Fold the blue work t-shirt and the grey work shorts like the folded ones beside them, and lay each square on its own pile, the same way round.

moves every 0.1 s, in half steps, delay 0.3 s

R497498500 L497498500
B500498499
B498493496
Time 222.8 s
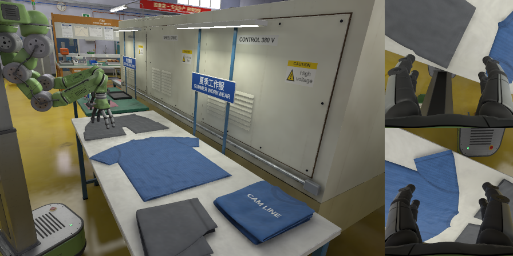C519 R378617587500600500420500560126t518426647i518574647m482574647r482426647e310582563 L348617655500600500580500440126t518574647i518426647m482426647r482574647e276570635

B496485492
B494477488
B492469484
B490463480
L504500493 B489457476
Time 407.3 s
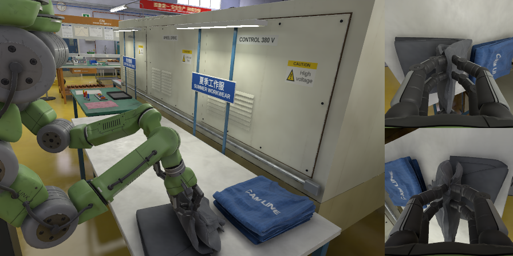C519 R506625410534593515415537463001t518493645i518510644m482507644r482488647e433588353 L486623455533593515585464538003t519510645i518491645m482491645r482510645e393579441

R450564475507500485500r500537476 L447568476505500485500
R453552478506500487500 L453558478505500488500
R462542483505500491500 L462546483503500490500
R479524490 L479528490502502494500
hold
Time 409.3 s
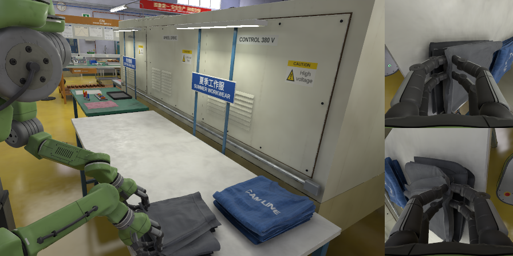C519 R482652399552582523425557467001t518493645i518510643m482506644r482487647e413586318 L462652445553582523575443533003t519510645i518492645m482492645r482510645e358581451

R488500495t501515491i500478488m500475485r500530482 L494500498t499482490i500526484m500525485r500473484
R482500493t501491500i500503500m500503499r500504496 L490500497t499506500i500499499m500498499r500500498
R485500493t501470504i500531504m500534504r500473501 Lt499530502i500468503m500468503r500530502
Rt500463503i500541503m500543503r500463500 Lt499537501i500458502m500459502r500539501
Rt500464501i500539502m500544501r500460500 Lt500535500i500458501m500457500r500542500
Rt500481498i500520499m500522498r500478498 Lt500517499i500478499m500478499r500522499
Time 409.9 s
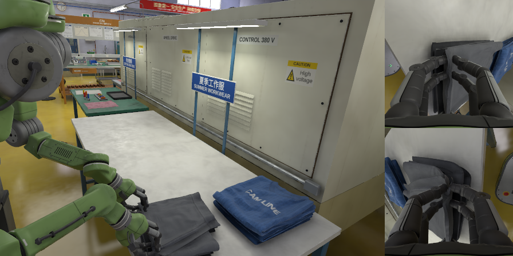C519 R479652399552582523425557467005t518489645i518510643m482509644r482486646e414585317 L461652444552582523575443533006t519513646i518491644m482490645r482511645e357581452

R502498501m500507499r500493499 Li500493499m500493499r500507499
L500498500
R500498500
R497498500 L498498499t500499500
R496498499 L497498497
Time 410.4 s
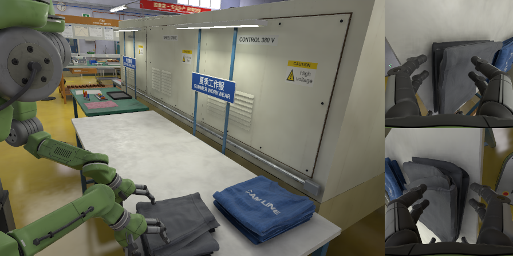C519 R479652398552582523425557467084t519450646i518550646m482551646r482449646e414585316 L461652444552582523575443533085t518551646i518450647m482449646r482551646e357581452

R494498498 L495498496502500501500
R494498498499500502500 L494498498500500503500
R494498498 L494496498
R494496498 L494496498
R493496496499500502500 L493496496
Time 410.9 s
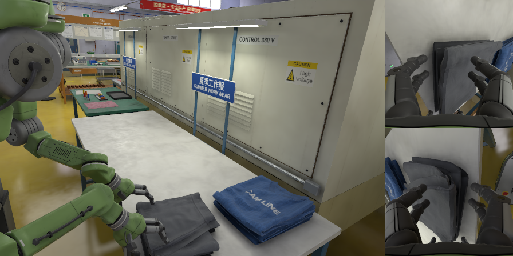C519 R478651398552582523425557467085t519450646i518550646m482550647r482450647e414584315 L460651444552582523575443533084t518550647i518450647m482450646r482550646e357580453

R491494495 L493494496499500502500
R491492495497500503500 L491492495499500504500
R491490495499500504500 L491492495498500506500
R491490495498500506500 L491490495
R493488496 L491486498497500503500
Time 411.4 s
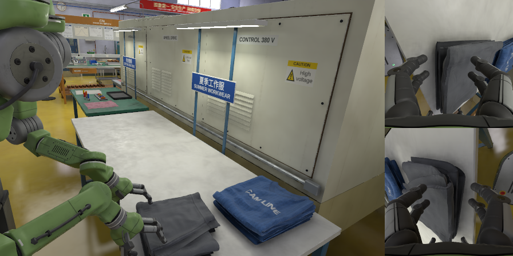C519 R476650397551583522424556467085t519450646i518550646m482550647r482450647e415584314 L458650443551583522576445534084t518550647i518450647m482450646r482550646e356580454

R494482498499500504500 L493482499498500506500
R498474496498500506500 L496474502496500507500
R501464493495500509500 L497464503496500507500
R505454491495500509500 L498454506496500507500
R508448488496500507500 L499448507496500507500
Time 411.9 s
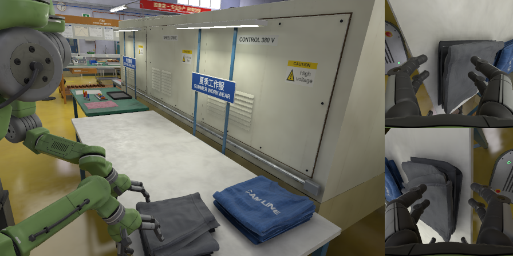C519 R474647396547586521422552466085t519450646i518550646m482550647r482450647e414583313 L456647442547586521579449535084t518550647i518450647m482450646r482550646e355578454

R510444488498500506500 L499444510498500506500
R510442488499500504500 L499442510499500504500
R512442489497502503500 L501442511499500504500
R513440488497502503500 L504440511
R516438487497500503500 L505438512500500503500
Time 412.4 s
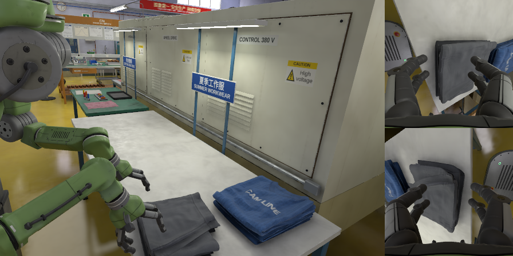C519 R476634393541589519418545464085t519450646i518550646m482550647r482450647e409581316 L455634444542589518582455536084t518550647i518450647m482450646r482550646e354576450

R519436487 L505436515500500503500
R520434488499500502500 L507432516499500504500
R522430487497500503500 L508428518
R525426487 L510426519
R523430488499500502500e515500544 L510430519499498502500
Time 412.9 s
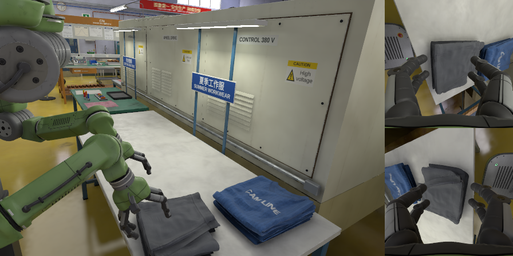C519 R479617390539590518417543464085t519450646i518550646m482550647r482450647e406580321 L456617447539590517583457536084t518550647i518450647m482450646r482550646e355573446

R515456492 L505456512
R505484497499502502500 Le537558497
R500498500 L500500500e531564500
R499500502500500500500 Le531564500
R500500500 Le531564500
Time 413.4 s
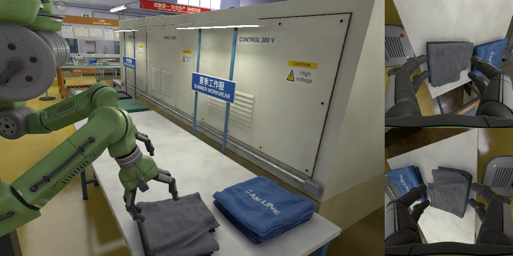C519 R484602387538591517417541463085t519450646i518550646m482550647r482450647e408579331 L458602451538591516583459537084t518550647i518450647m482450646r482550646e361569442

Le531564500
hold
hold
hold
hold
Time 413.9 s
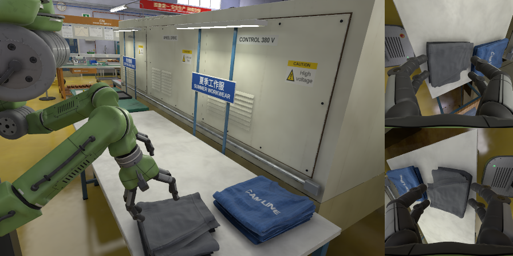C519 R484602387538591517416541463085t519450646i518550646m482550647r482450647e408579332 L457602451538591516583459537084t518550647i518450647m482450647r482550646e361569442

hold
hold
hold
hold
hold
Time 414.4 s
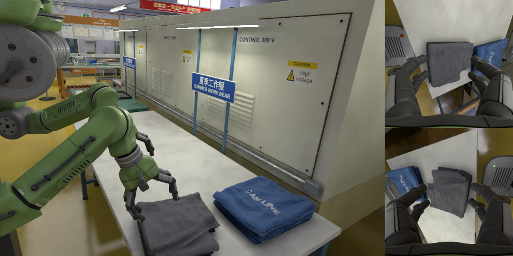C519 R484602387537591517416541463085t519450646i518550646m482550647r482450647e408579332 L458602451538591517583459537084t518550647i518450647m482450647r482550646e361569442

done
